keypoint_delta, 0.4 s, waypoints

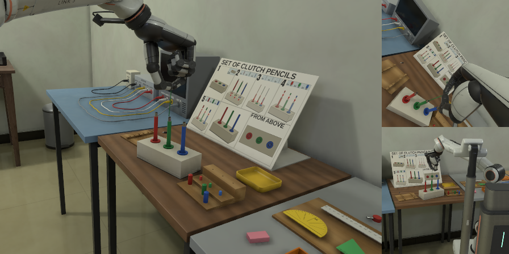R -33 173 809, 23 97 -7, 71 -12 69, 0, tips 25 56 154, 26 75 157, 9 63 95, -14 59 84, -31 58 76. Camera 388, 2 32 95, 100 -6 0

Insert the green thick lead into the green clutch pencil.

R503504500t501503499i500498499m500500500r500500500l500500500
